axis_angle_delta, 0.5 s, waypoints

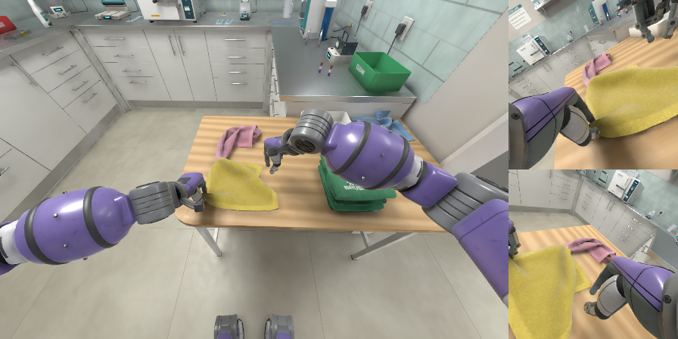R 504 -52 891, -10 7 -99, 94 34 -7, 7, tips 15 31 124, 16 62 125, 6 44 74, -10 41 66. L 436 164 823, 7 -10 -99, -100 1 -7, 0, tips 16 -40 123, 16 -57 124, 7 -45 63, -10 -43 56. Base. Head 0 52. Camera 160 0 1311, 62 0 -78, 0 -100 0

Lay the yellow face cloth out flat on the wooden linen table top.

right position: 5.2 1.2 -0.8; rotation: 0.04 0.31 -0.95 17.7; gripper: 0.0; thumb: 0.0 0.5 -0.1; index: 0.0 -0.6 0.0; middle: 0.0 -0.1 0.0; ring: 0.0 0.0 0.1
left position: 0.0 -0.1 0.0; rotation: -0.37 -0.93 0.04 0.3; thumb: 0.1 -1.1 -0.4; index: 0.3 1.3 -0.5; middle: 0.0 0.0 0.0; ring: 0.0 0.0 0.0
base: 0.1 0.0 0.0
